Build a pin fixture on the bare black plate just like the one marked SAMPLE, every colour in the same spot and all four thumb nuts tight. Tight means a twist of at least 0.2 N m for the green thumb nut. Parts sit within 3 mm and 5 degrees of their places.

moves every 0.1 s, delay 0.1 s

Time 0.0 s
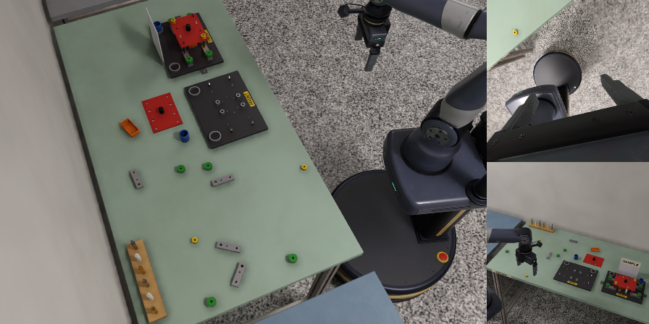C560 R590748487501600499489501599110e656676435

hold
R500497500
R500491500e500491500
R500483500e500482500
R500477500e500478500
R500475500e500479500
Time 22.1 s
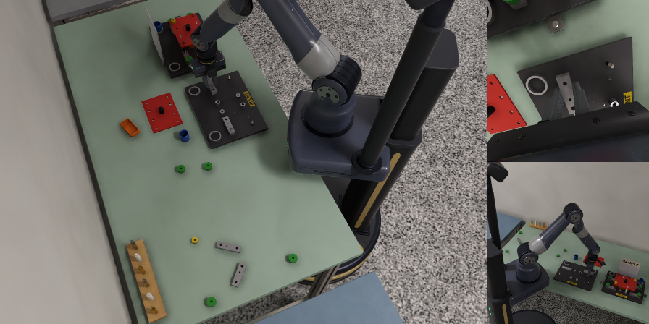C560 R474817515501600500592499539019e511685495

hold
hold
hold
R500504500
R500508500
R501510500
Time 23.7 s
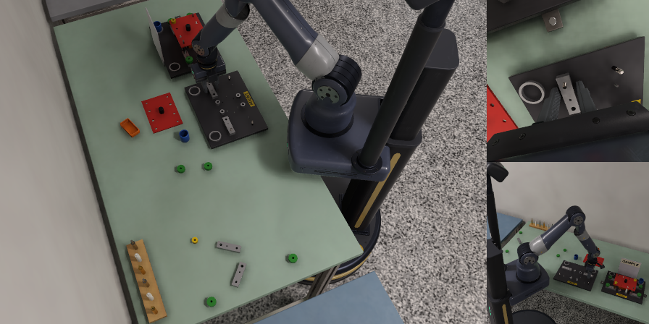C560 R474824515502600499592499539030e508689497

R501485495
R502473488500498500500
R504476472500495500500
R506486456500492500500
R507494448500490500500
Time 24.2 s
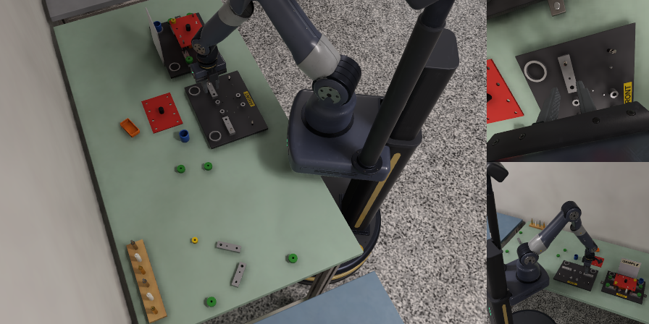C560 R475815506501600500590499544030e512682491

R507499446500490500500
R507501446500490500500
R507501446499490500500
R507501447499491501500
R507501447499490501500
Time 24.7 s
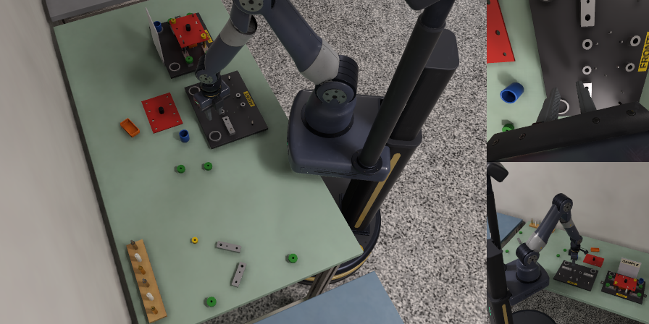C560 R480815474501600500579499561030e512677470

R507501447499490500500
R507501447499491500503
R507501447499490500500
R507501447499490500500
R506501446499490500500
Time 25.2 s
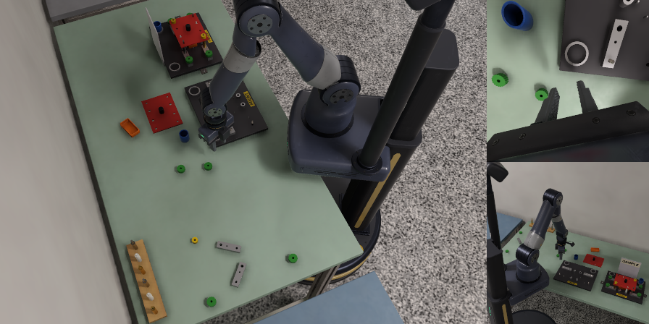C560 R484815448501600500567499574033e512676455

R506501446499490500500
R507501447499491500500
R506501446499491500500
R506501447499490500500
R506501448499490500500
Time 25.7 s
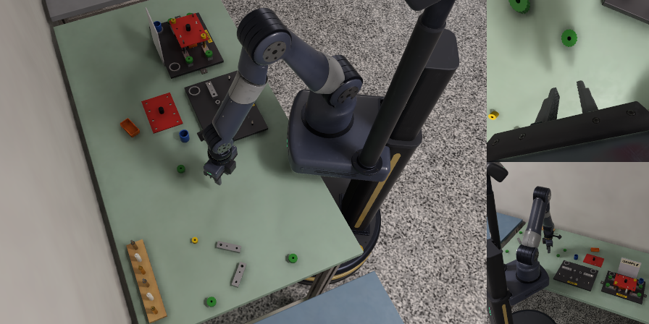C560 R488816418501600501553499585033e516678436

R507500446499490500500
R507500446499490500500
R507501446499490500500
R506501448499490500503
R506501449500491500500
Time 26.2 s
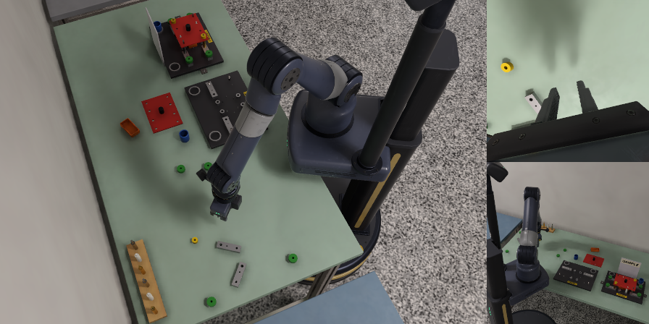C560 R493817386500600500534499594037e522684416

R506502450500491501500
R505507459499492501500
R504511471499494500500
R502508485
R501502496
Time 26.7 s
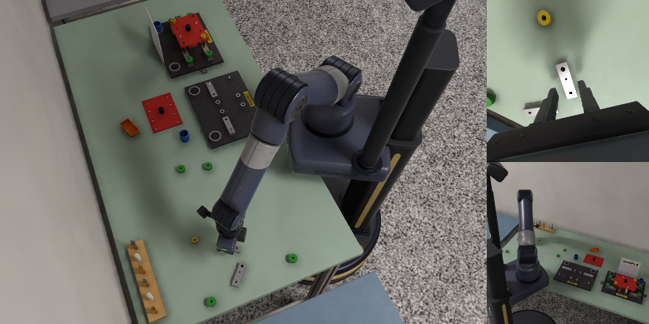C560 R496821367500600501522499598036e525691406

hold
hold
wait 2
R500500502
hold
R500499502
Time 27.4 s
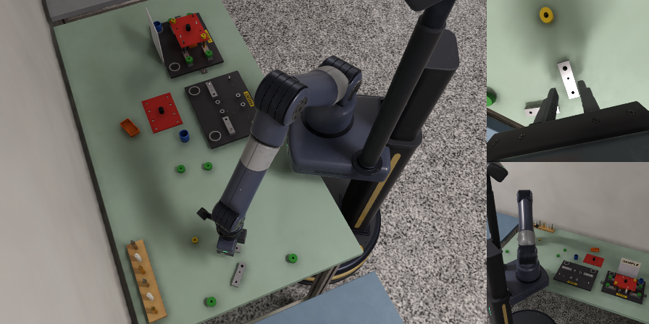C560 R496821367500600500522500598036e525692405

hold
hold
R502507502
R503514504499500499492
R502515503
R501512502
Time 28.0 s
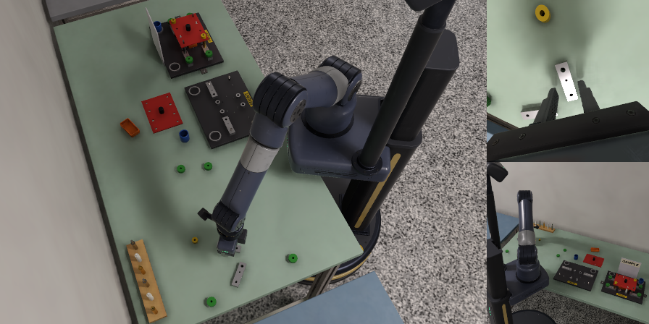C560 R496824367500600500522500598036e524693405

R500506501
hold
hold
R501499501500500500483
hold
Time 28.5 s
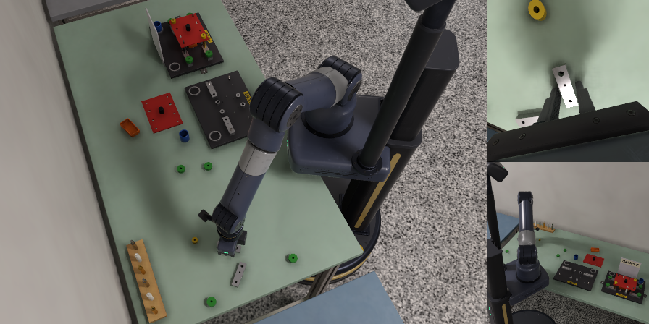C560 R496828368501600500522500598024e523696404

hold
hold
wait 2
R502489510500503500500
R503479522500505500500
R505480536500508500500
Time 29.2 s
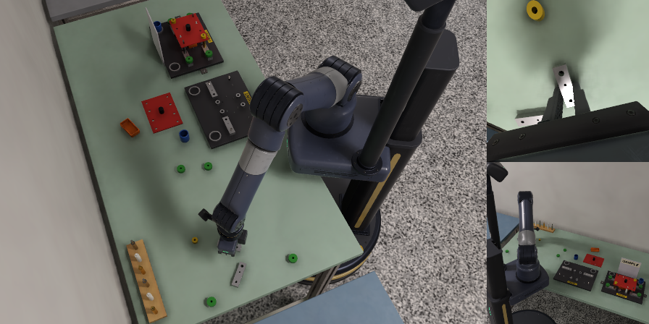C560 R497825370501600500525500597019e524691407

R508488546500511500500
R508493551500512500500
R508494552500513500500
R508495552501513500500
R508496552501512500500
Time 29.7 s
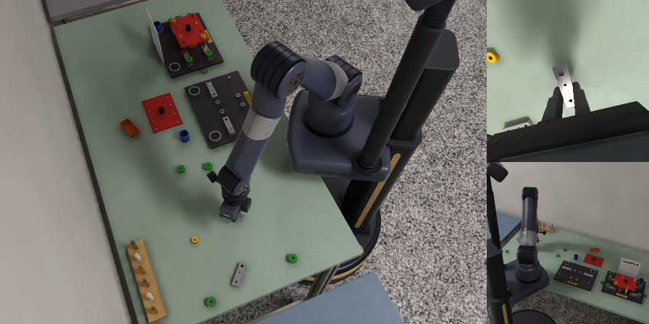C560 R499819393501600499543501590019e523682418

R508496552501512500500
R508496552500512500500
R508496552500512500500
R508495552501513500500
R508495551501512500500
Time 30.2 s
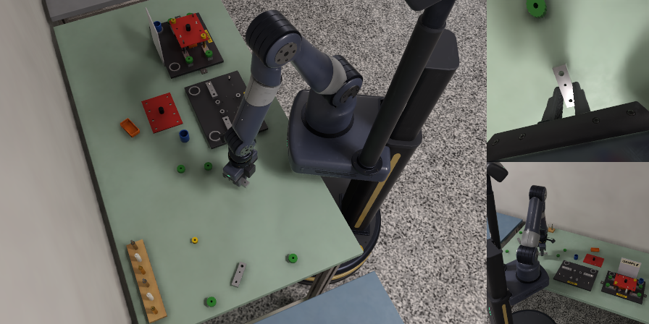C560 R503817422501600499563501578019e520676434

R508496552501512500500
R508496552501512501500
R508496553501513501500
R508496553501513500500
R507496552501512500500
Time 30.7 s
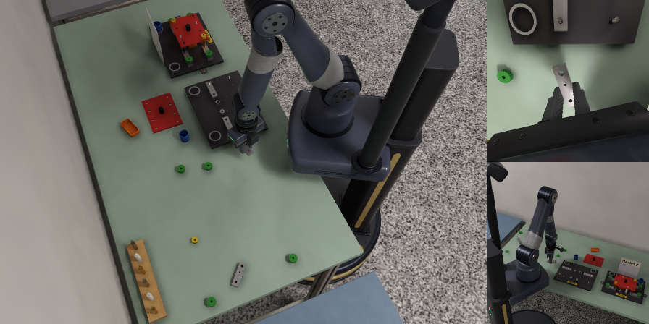C560 R507815450500600499579501561019e519672453

R508496551501512500500
R507498549501512500500
R506504542501509500500
R504509531501507500500
R502507517
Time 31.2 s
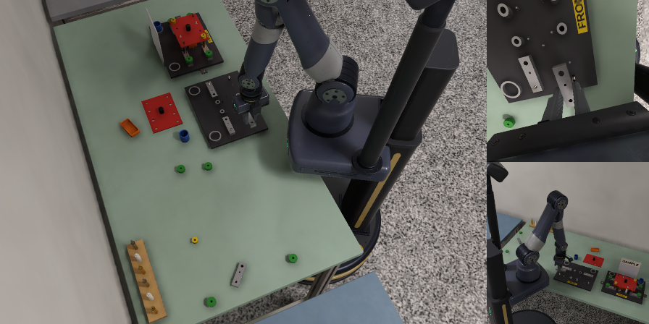C560 R510814476499600499591501542019e520671474

hold
R500500501
hold
hold
R500501501499500499500
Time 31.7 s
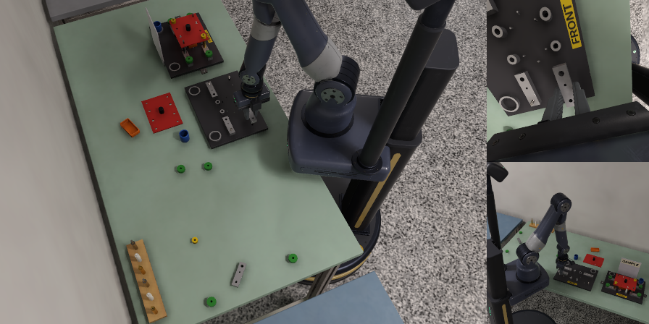C560 R510816480499600500592500539019e519673478

R500502501499500498500
R501505501
R501506500
R500504500
hold
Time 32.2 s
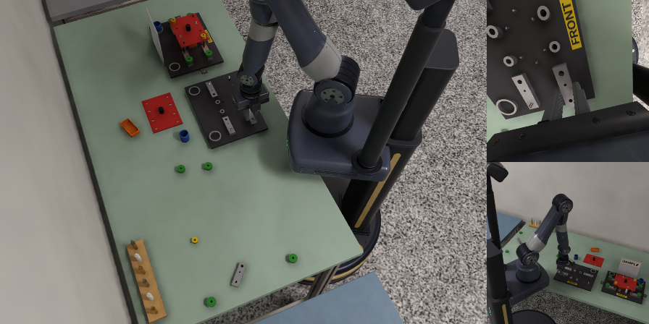C560 R510818480501600499592499539019e516675479

hold
hold
R501504501
R501508500
R500510500
R500509500500501500500
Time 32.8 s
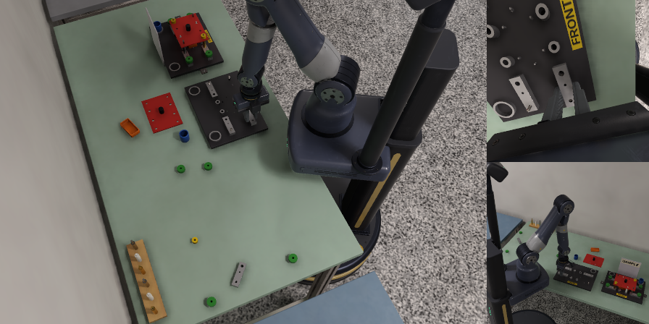C560 R510821480501600499592499539019e513678480

R500507501
R500505501
hold
R500500501500500500511
hold
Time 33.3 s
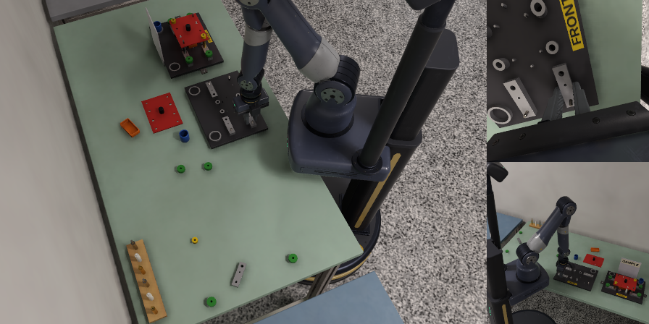C560 R510823480501600499592499539019e511680481

hold
hold
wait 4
R501500499
hold
hold
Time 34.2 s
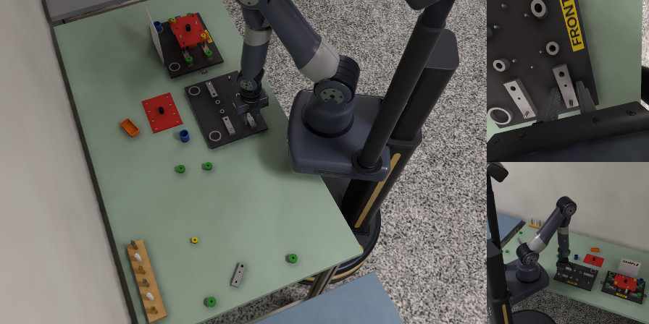C560 R510823480502600499592499539030e511680481

hold
R500486496500498500500
R498473489500495500500
R495475473500488501500
R491484458500480500500
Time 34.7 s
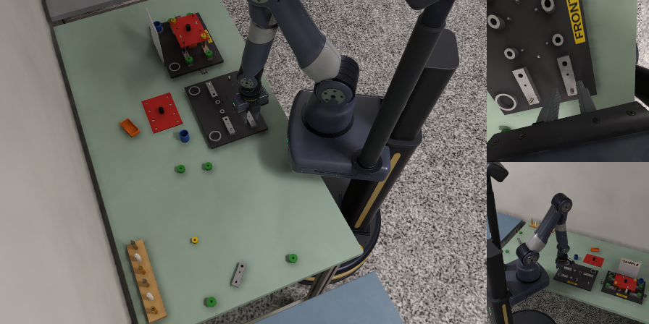C560 R509816477501600499590499544030e516674477

R489493450500477500500
R488499448500476500500
R489502448499475500500
R490502448499475500503
R491501447499474500500
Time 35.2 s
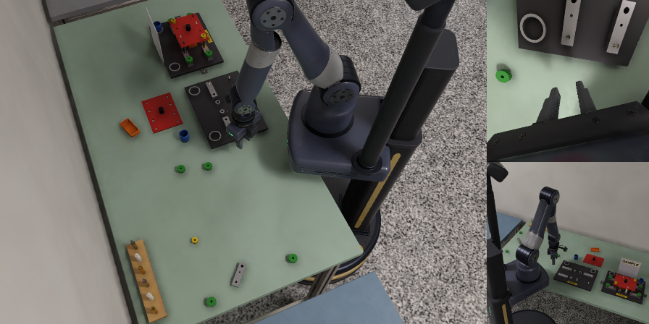C560 R504814449501600501562499578030e519671455

R491501446499474500500
R492501446499474500500
R494502447499473500500
R495502446499472500500
R495501446499472500500
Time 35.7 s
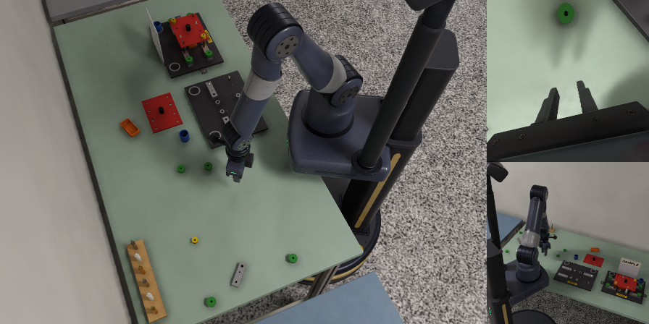C560 R501815420501600501517499599033e522674435

R496501447499473500500
R497501448499473500500
R499501447499472500500
R500501447499471501500
R501501447499471501500
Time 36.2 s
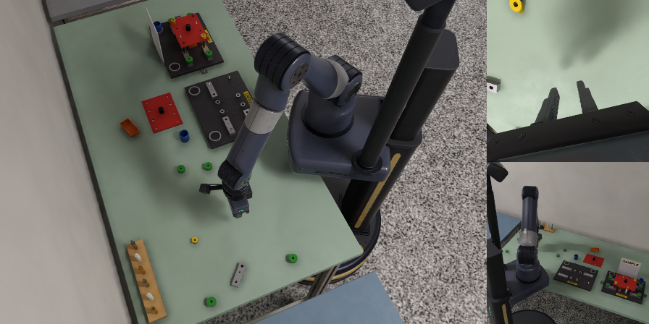C560 R500816387500600501459499591033e526681417

R501501447500471500503
R501501448500472500500
R501501448499471500500
R501501448499471500500
R501503451499473500500
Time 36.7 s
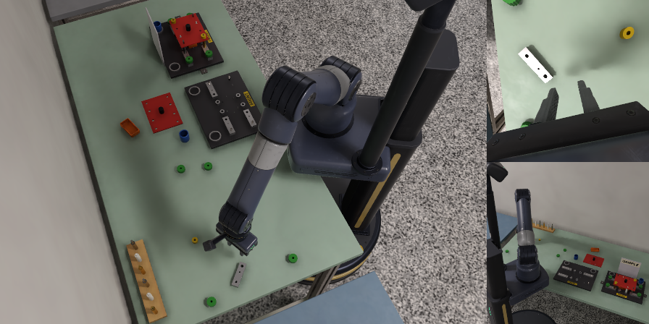C560 R501817361500600501420500560036e529689405

R502509460499479500500
R501513471500484500500
R501509485500491500500
hold
R500499501
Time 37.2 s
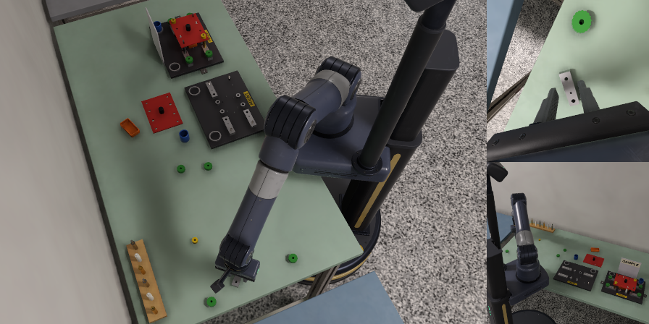C560 R501821345500600501406500533036e530700395

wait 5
R500499501
hold
hold
R501507502
R501514504499501499492
R501515503
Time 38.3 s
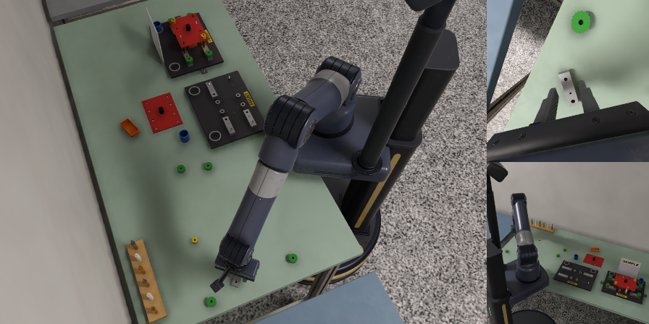C560 R501823345500600500406500534036e529701395

R501511501
R501506501
hold
R500499501
R500499501500500500483
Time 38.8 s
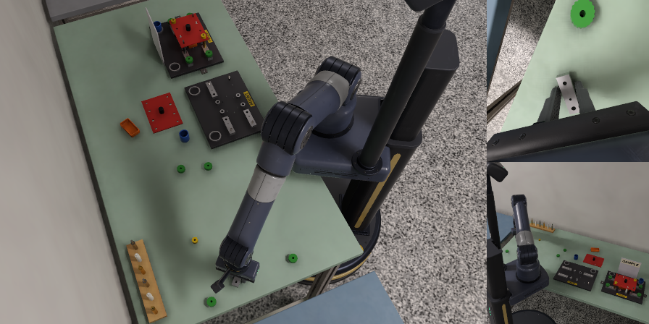C560 R502828346501600500406501535028e528703394

hold
hold
hold
hold
hold
R500487510500503500500
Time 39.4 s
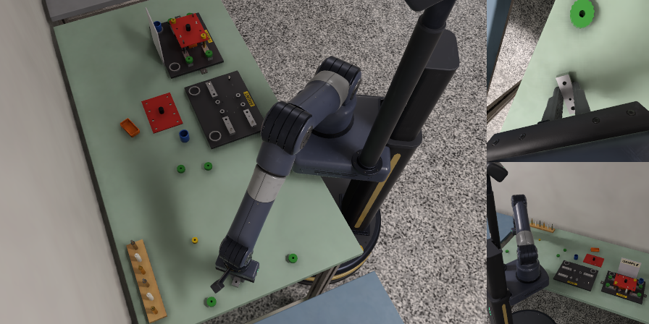C560 R502828346501600500406501535019e528703394

R500476522500508500500
R499478537500514500500
R499487549500518500500
R499493554500521500500
R500496555501521500500
